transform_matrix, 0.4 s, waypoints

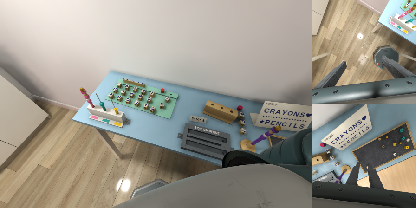R 100 -689 217, 0 1 -100, -95 -31 -1, 28. L 423 456 390, 0 0 -100, 0 -100 0, 128. Base. Camera 121 -26 644, 57 -21 -80, -35 -94 0
right matrix: 0.306 -0.952 0.003 0.100 -0.952 -0.306 0.009 -0.689 -0.008 -0.006 -1.000 0.217; gripper: 0.028
left matrix: 1.000 0.001 -0.001 0.423 0.001 -1.000 0.000 0.456 -0.001 0.000 -1.000 0.390; gripper: 0.128
base: 0.000 0.000 0.000

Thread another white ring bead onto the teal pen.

right matrix: 0.195 -0.981 0.000 -0.012 -0.981 -0.195 0.002 -0.750 -0.001 -0.001 -1.000 0.136
